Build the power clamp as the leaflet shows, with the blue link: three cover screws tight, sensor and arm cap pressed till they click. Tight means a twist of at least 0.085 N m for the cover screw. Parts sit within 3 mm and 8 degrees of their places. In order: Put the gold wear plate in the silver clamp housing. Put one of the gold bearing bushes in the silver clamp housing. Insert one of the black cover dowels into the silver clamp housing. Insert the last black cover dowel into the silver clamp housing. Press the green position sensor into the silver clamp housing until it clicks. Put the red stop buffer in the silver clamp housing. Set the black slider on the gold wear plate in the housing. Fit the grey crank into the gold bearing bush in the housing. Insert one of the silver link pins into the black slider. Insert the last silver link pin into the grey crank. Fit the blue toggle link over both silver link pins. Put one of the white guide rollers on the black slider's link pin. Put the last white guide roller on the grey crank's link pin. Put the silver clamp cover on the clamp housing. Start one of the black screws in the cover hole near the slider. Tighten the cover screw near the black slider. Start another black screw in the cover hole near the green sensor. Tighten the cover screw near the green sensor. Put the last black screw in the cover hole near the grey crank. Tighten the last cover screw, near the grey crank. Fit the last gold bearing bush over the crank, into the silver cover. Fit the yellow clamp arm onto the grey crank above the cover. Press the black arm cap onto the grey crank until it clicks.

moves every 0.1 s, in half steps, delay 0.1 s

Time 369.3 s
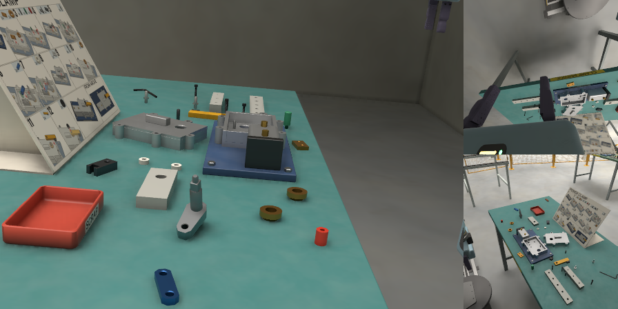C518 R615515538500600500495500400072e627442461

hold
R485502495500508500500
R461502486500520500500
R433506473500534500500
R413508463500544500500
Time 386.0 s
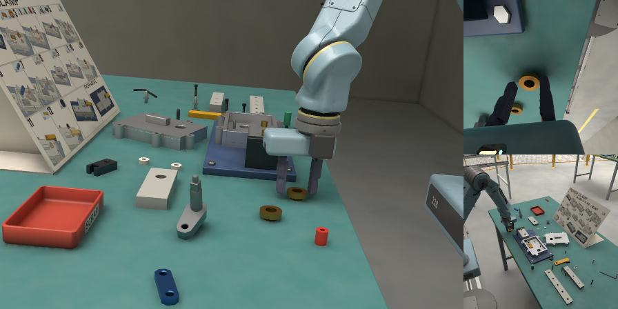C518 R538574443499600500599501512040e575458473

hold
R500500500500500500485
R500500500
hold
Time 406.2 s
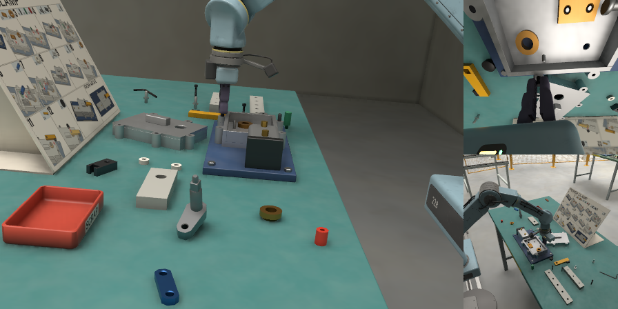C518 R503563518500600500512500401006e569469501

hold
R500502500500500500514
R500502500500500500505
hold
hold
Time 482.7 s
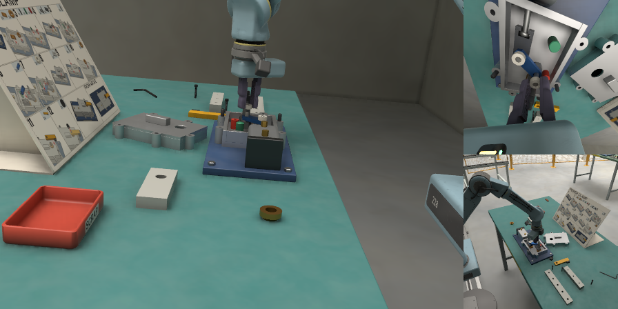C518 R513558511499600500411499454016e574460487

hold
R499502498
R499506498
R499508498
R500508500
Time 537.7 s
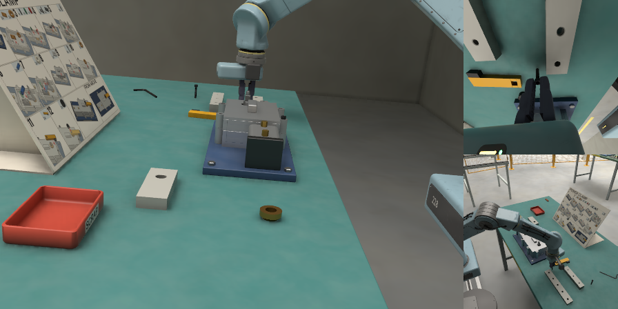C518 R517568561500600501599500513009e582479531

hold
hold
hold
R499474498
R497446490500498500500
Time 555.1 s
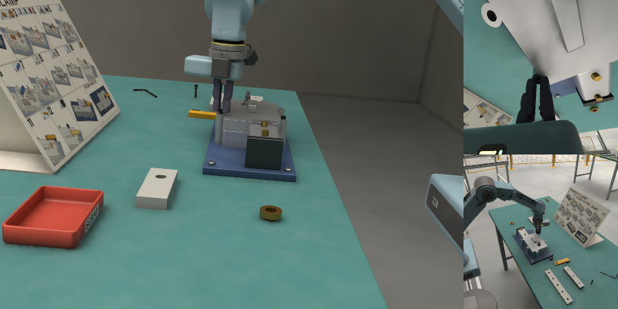C518 R503557496500600500592500460007e572464496

R501500497502614499500
R502500499502610499500
R502500499500614500500
R500500500499616498500
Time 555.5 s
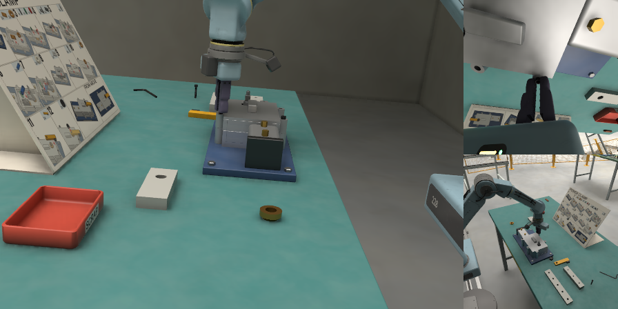C518 R502557496499600500530500405007e571463488

R500500500499618498500
R500500500501620497500
R500500500501618497500
R500500500499620498500e491506468
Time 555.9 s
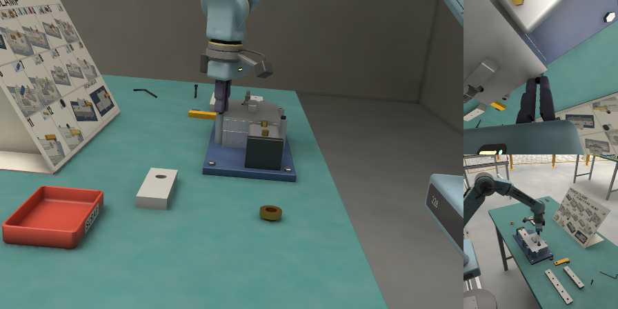C518 R501557496499600500444500417007e569463480

R501500502499618498500
R501500502499618498500
R501500502500616500500
R501500502500618500500
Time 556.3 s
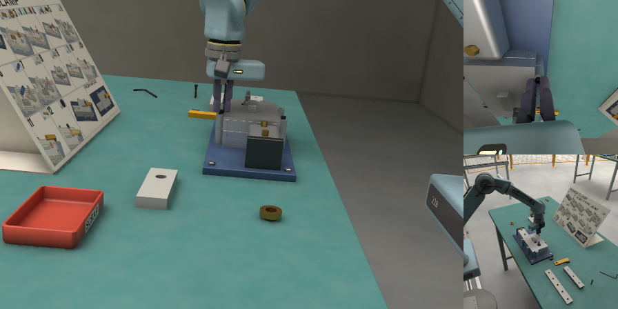C518 R501557497499600500402499479007e567465473

R503500501500618500500
R503500501500618500500
R503500501500618500500
R503500501498616501500
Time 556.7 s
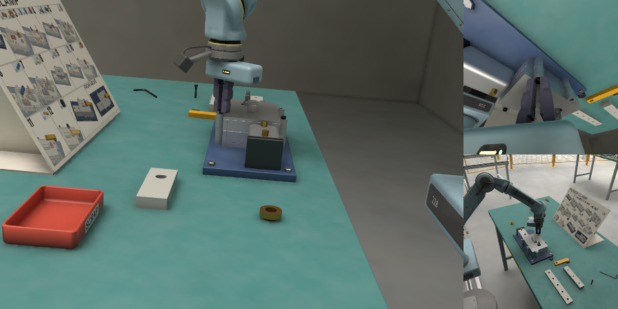C518 R501557498500600500430500571007e564468464

R503500501501608502500
R503500501501590502500
R502500499500554500500
R500500500
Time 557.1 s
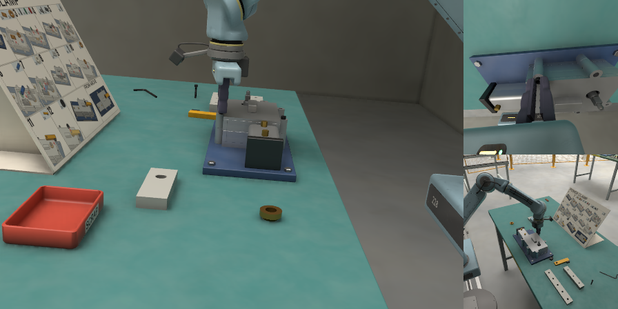C518 R502557498500600500490500600007e562472455

hold
hold
R497500502500460500515
R493500504500420500508
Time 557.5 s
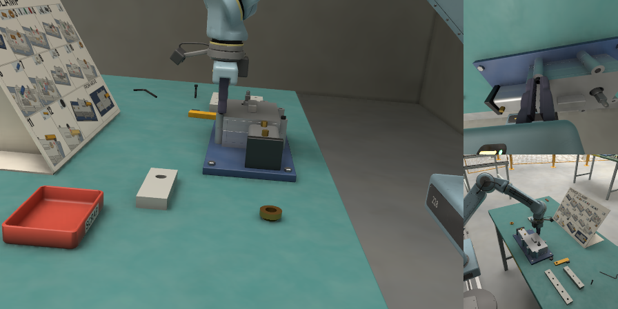C518 R502557498500600500499500600007e561472454

R492500502500396500500
R495500499500388500500
R495498496500382500500
R497500495500382500500
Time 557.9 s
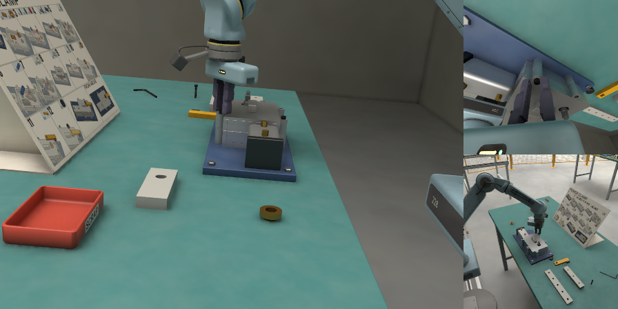C518 R501557498499600500426499568016e563469462

R498500492499382498500
R499500491499382498500
R500500493500384500500
R503500493500384500500
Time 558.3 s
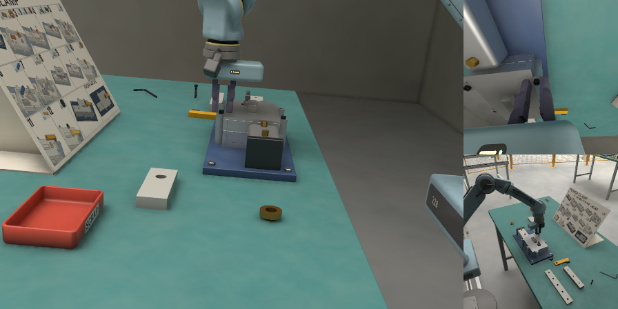C518 R500557496500600500401500485016e566466471

R503498493500382500500
R506500494500382500500
R507500496500382500500
R508500498500384500500
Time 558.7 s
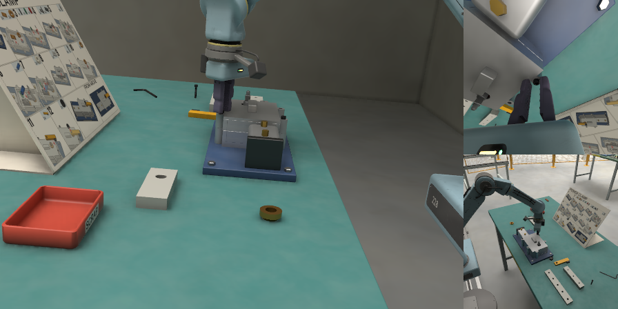C518 R501557495499600500450500414016e568464479

R507500500500384500500
R507500500500384500500
R507500503500386500500
R507500503500388500500
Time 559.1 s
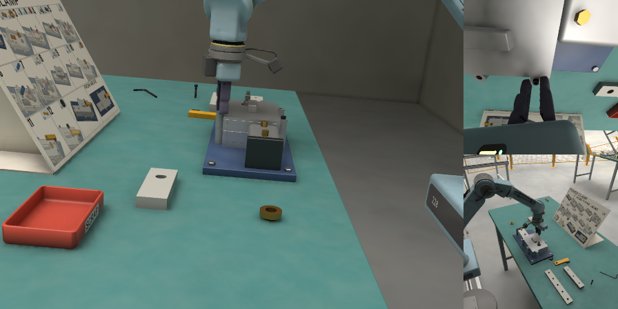C518 R502557495499600500524500403016e571463487

R506500506500388500500
R504500507500388500500
R502500508500386500500
R501500506500388500500
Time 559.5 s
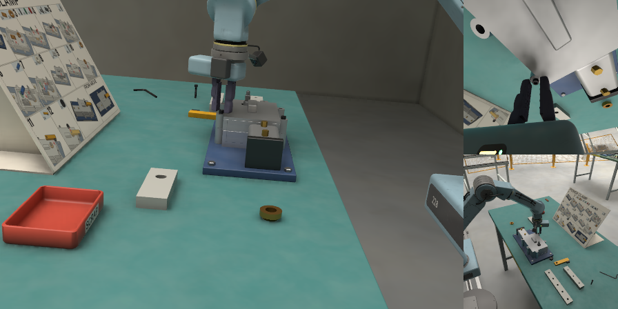C518 R504557496500600500593500464016e572463494

R501500506500390500500
R500500507500392500500
R497500507500396500500
R496500505500402500500
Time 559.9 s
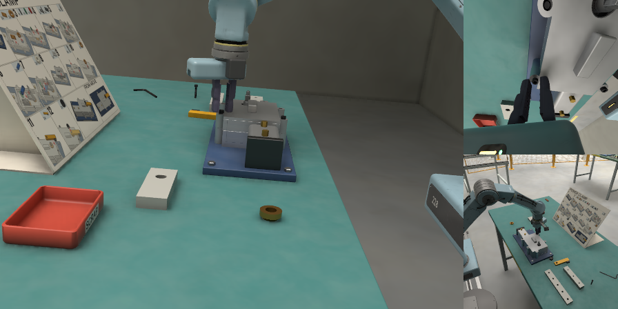C518 R504557497499600501590500544016e574465502

R497502502499426498484
R495500499500464500500
R497500495500512500500
R502500499500560500500
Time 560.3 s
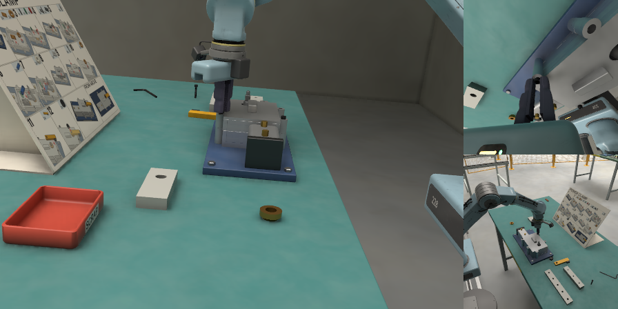C518 R503557497499600501564500577009e573467506

R501500497500590500500
R502500499500604500500
R502500499500606500500
R502500499500610500500
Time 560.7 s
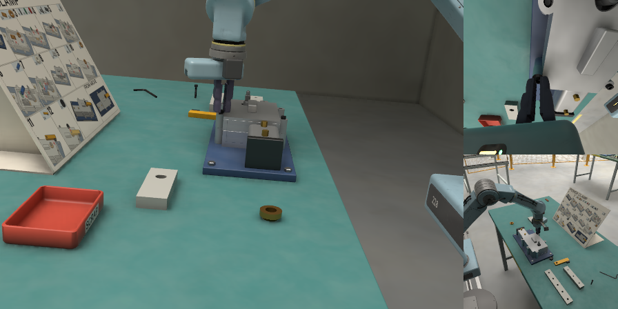C518 R503557497500600500595500531007e573466501

R502500499502612499500
R502500499502614499500
R502500499502614499500
R502500499502614499500
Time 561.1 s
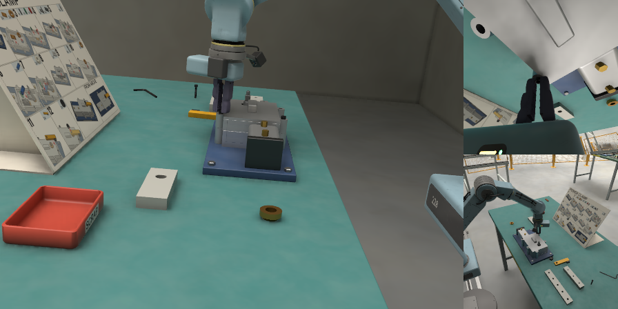C518 R502557496499600500581501441007e572464494

R502500499502614499500
R502500499499616498500
R500500500499618498500
R500500500501616497500
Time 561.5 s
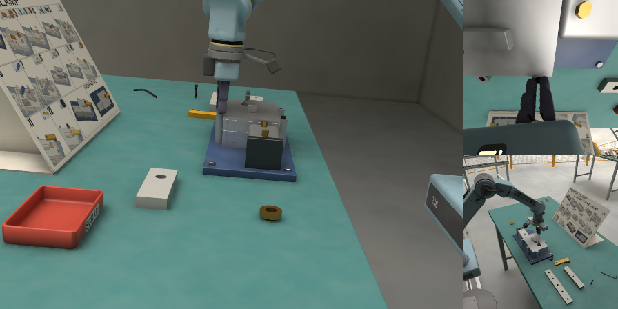C518 R502557496499600500508500400007e570463486

R500500500501618497500e491502468
R500500500499620498500
R500500500499620498500
R500500500500620500500
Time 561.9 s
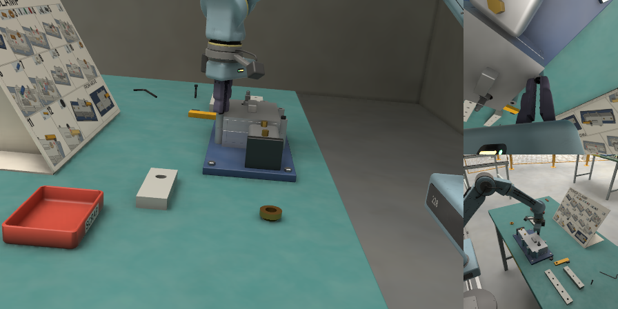C518 R501557496499600500437499423007e568464479

R501500502500618500500
R501500502499618498500
R501500502497620499500
R503500501500616500500
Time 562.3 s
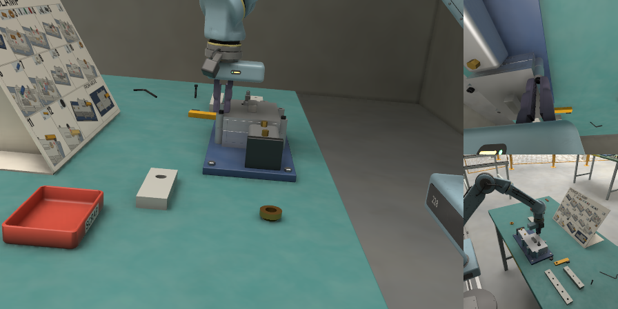C518 R501557497500600500401500513007e566465471

R503500501500616500500
R503500501500620500500
R503500501500616500500
R503500501501608502500
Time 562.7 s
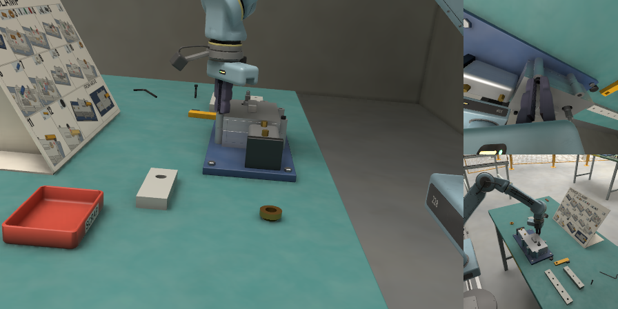C518 R501557498500600500447500585007e563468462

R502500499501592502500
R500500500501554502500
R500500500501518502500
hold
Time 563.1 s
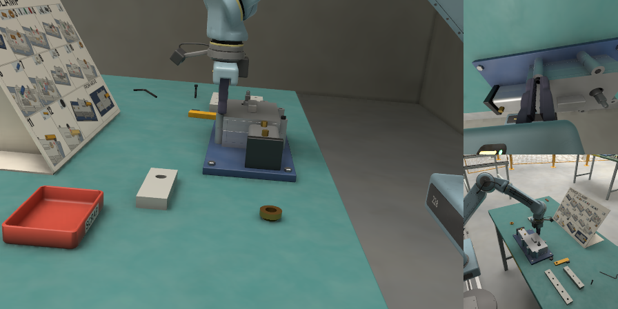C518 R502557498500600500499500600007e561472455

hold
R497500502500458500514
R493500504500418500508
R492500502500396500500
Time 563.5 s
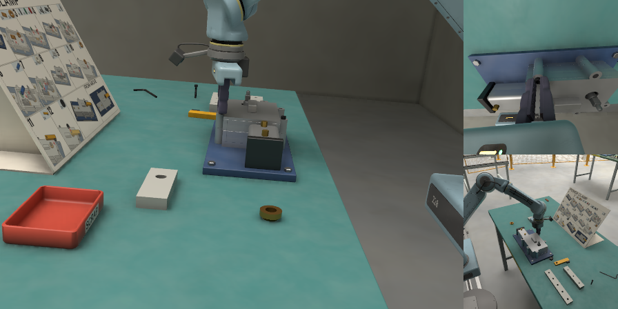C518 R502557498499600500479500598011e562471456

R495500499500388500500
R495500496499384498500
R496500493499382498500
R498500492500384500500
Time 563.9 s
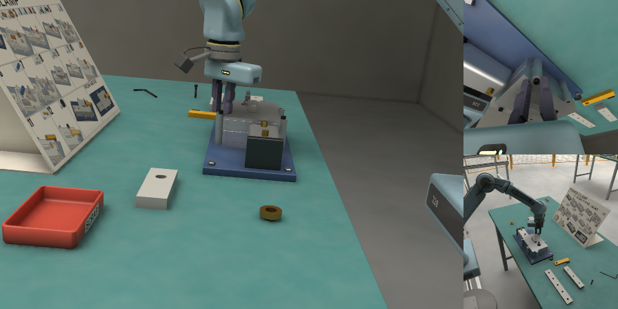C518 R500557498499600500419500558016e564468465

R500498493500382500500
R500498493500384500500
R503500493500382500500
R503500493500382500500
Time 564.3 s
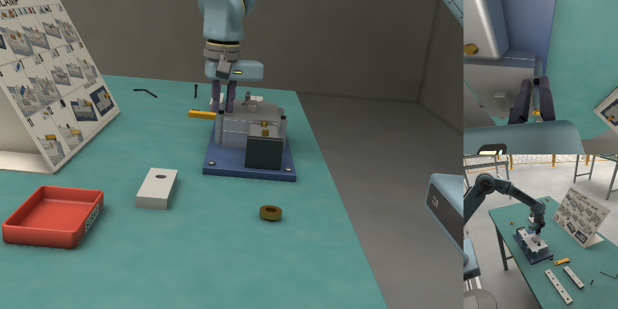C518 R500557496499600500407499463016e566465473

R506500494500384500500
R507502496500382500500
R508500498500384500500
R507500500502382499500
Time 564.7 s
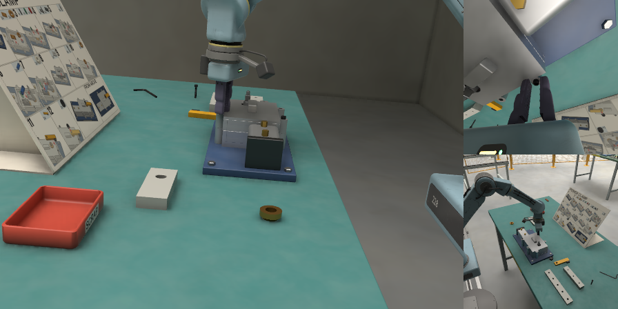C518 R501557495499600500459499409016e569463481

R507500500500384500500
R507500503500386500500
R508498505500388500500
R505500504500388500500
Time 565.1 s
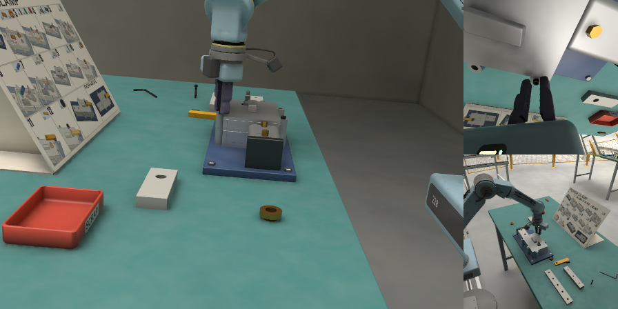C518 R503557495499600500554501416016e571463489

R503500505500388500500
R502500508500388500500
R502500508500386500500
R500502507500388500500
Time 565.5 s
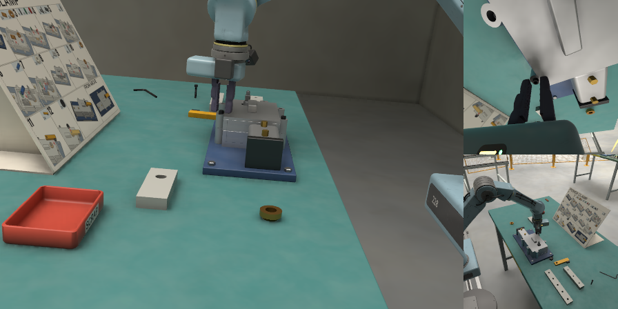C518 R504557496500600500596501474016e573464497

R499502505500392500500
R497500507500396500500
R496500505499400498500
R497500502499426498484
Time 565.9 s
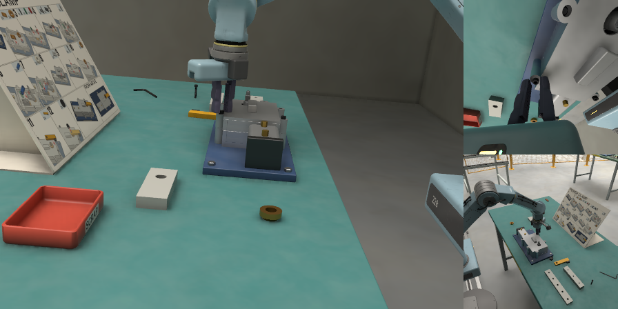C518 R503557498499600501580500561016e574466504

R497500499500466500500
R498500497500510500500
R499500498500546500500
R502500499500574500500
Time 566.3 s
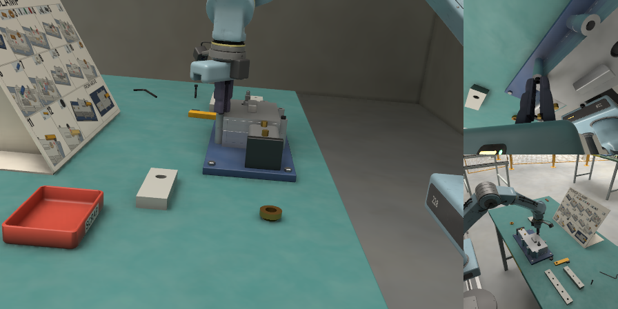C518 R503557497500600500569500572008e573467506

R502500499500594500500
R502500499500604500500
R502500499502606499500
R502500499502606499500
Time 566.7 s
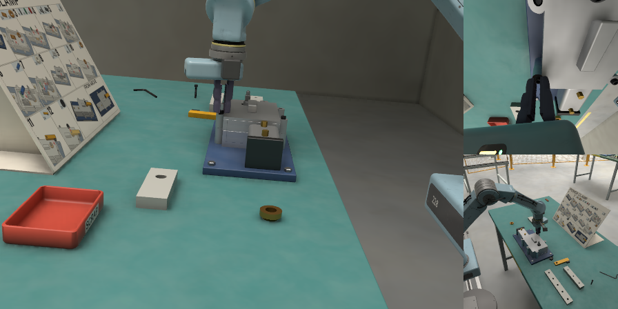C518 R503557496500600500599500511007e573466501

R502500499502606499500
R502500499502606499500
R502500499502606499500
R502500499502604499500
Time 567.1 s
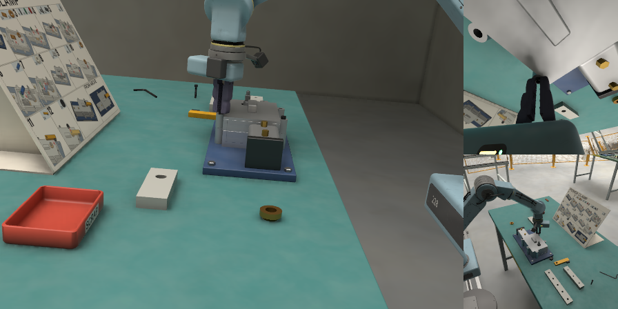C518 R502557496499600500578500437007e571464494

R502500499500604500500
R502500499500598500500
R502500499501586497500e494502478
R502500499501564497500
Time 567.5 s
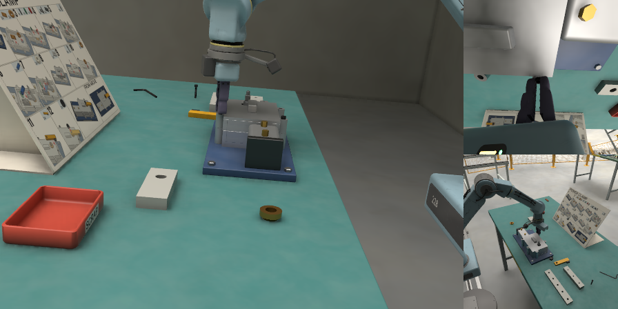C518 R502557496499600500515500401007e570463487

R503500498499530498500
hold
hold
R504500500499514498500
